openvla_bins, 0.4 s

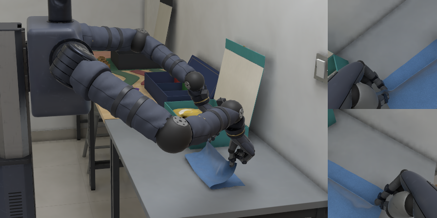R 224 177 1662, -36 82 45, 90 17 40, 0, tips 8 47 122, 20 45 124, 6 45 63, -10 43 56, -22 42 51. L 161 112 1860, -26 96 14, -94 -22 -24, 0, tips 15 -41 122, 17 -54 124, 7 -45 63, -10 -43 56, -22 -42 51. Base. Camera 1556, 2 -95 -31

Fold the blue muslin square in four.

144 148 139 125 125 135 0 128 128 128 128 128 128 128 128 128 128 128 128 128 128 128 144 147 139 127 126 137 0 128 128 128 128 128 128 128 128 128 128 128 128 128 128 128 128 128 128
